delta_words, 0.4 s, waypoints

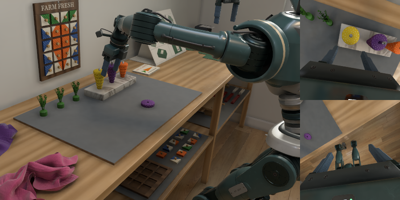R 341 223 1355, 0 100 0, 74 0 67, 110. L -139 435 1209, -26 96 14, 48 0 87, 72. Base. Camera 1366, 3 42 91, 100 -6 0

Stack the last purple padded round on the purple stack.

L right 137 down 54 near 48 tipaway 3 tipleft 6 B500500500
